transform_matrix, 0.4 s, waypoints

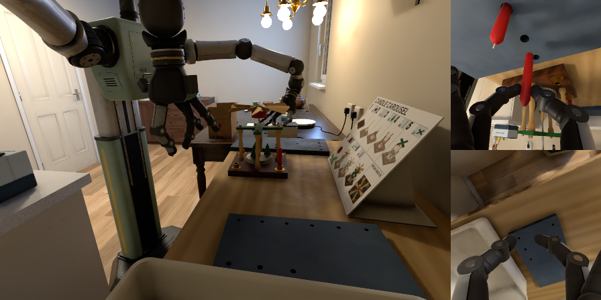R 522 -383 241, 0 1 -100, 10 99 1, 23, tips 0 -21 145, 23 102 129, 0 19 147, -23 102 129. L 560 344 121, -24 -52 -82, 92 -38 -3, 9, tips 0 14 145, 23 -91 139, 0 -12 147, -23 -90 139. Base. Camera 802 -737 371, -42 85 -32, 90 43 -5
right matrix: -0.995 0.102 0.000 0.522 0.102 0.995 0.014 -0.383 0.001 0.014 -1.000 0.241; gripper: 0.023; thumb: 0.000 -0.021 0.145; index: 0.023 0.102 0.129; middle: 0.000 0.019 0.147; ring: -0.023 0.102 0.129
left matrix: 0.302 0.923 -0.240 0.560 0.764 -0.385 -0.517 0.344 -0.570 -0.027 -0.821 0.121; gripper: 0.009; thumb: 0.000 0.014 0.145; index: 0.023 -0.091 0.139; middle: 0.000 -0.012 0.147; ring: -0.023 -0.090 0.139
base: 0.000 0.000 0.000

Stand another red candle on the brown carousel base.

right matrix: -0.995 0.102 -0.001 0.522 0.102 0.995 0.015 -0.384 0.003 0.015 -1.000 0.241; thumb: 0.000 -0.021 0.146; index: 0.023 0.103 0.130; ring: -0.023 0.103 0.130
left matrix: 0.383 0.876 -0.293 0.587 0.726 -0.481 -0.491 0.263 -0.571 -0.024 -0.821 0.135; gripper: 0.000; thumb: 0.000 0.009 0.143; index: 0.023 -0.087 0.141; middle: 0.000 -0.004 0.143; ring: -0.023 -0.087 0.141
